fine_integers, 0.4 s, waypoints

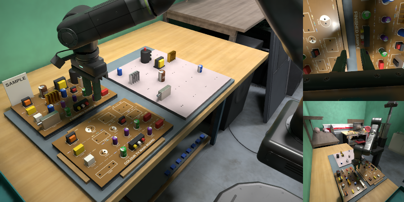R 642 315 847, 0 0 -100, 100 -2 0, 32. Camera 112 680 1291, 50 -62 -60, -77 -64 1
64243,31523,84744,-22370,-22016,3,3155

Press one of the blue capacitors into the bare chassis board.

71269,16470,84778,-22410,-22025,-3,3155
